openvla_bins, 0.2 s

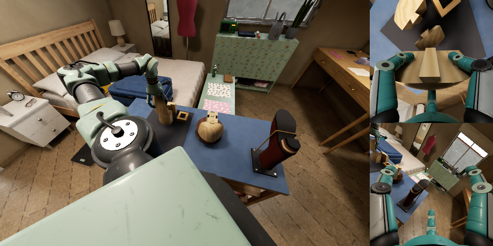R 462 121 158, -11 -70 70, 99 -13 3, 142, tips 0 -82 147, 71 41 147, -71 41 147. L -163 -117 758, 2 66 75, 92 28 -28, 66, tips 0 47 146, 39 -25 147, -26 -14 145. Base. Head 58 49. Camera 688, 0 -66 -76

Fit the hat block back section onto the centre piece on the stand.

128 128 128 128 128 128 255 128 128 128 128 128 128 128 128 128 153 126 122 125 78 69 92 128 128 128 128 128 128 128 128 128 128 128 128 128 128
